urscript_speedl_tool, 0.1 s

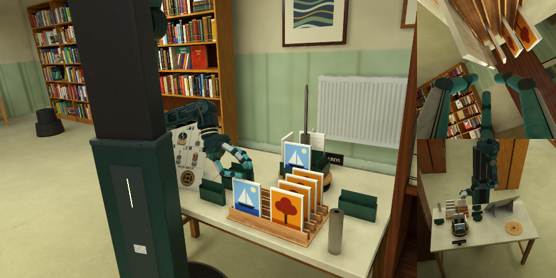R 79 410 886, 67 50 -54, 65 -75 12, 36, tips 0 -27 152, 22 13 152, -22 13 152. Base. Camera 1333, -3 32 95, 100 8 0

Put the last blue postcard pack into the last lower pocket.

speedl(in_tool([0.052, -0.082, 0.063, 0.00, 0.00, 0.00]), a=5)
rq_move(193)
set_thumb([0.000, 0.000, 0.000])
set_index([0.000, 0.000, 0.000])
set_middle([0.000, 0.000, 0.000])
set_base([0.000, 0.000, 0.00])
